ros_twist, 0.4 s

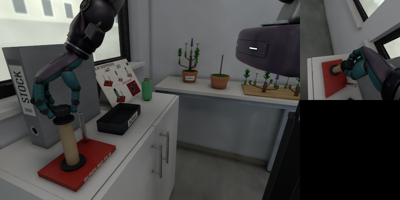R 573 151 180, -1 0 -100, 79 61 -1, 33, tips 14 23 124, 21 71 125, 4 71 125, -13 66 121, -28 68 109. Base. Camera 293 467 344, 19 -91 -36, -98 -19 -1

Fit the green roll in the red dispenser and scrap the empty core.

twist: {linear: {x: -0.001, y: -0.002, z: 0.001}, angular: {x: 0.01, y: 0.00, z: 1.91}}
gripper: {position: 0.018}
thumb: {thumb_x: 0.000, thumb_y: 0.000, thumb_z: 0.000}
index: {index_x: 0.000, index_y: 0.000, index_z: 0.000}
middle: {middle_x: 0.000, middle_y: 0.000, middle_z: 0.000}
ring: {ring_x: 0.000, ring_y: 0.000, ring_z: 0.000}
little: {little_x: 0.000, little_y: 0.000, little_z: 0.000}
cmd_vel: {linear: {x: 0.000, y: 0.000}, angular: {z: 0.000}}
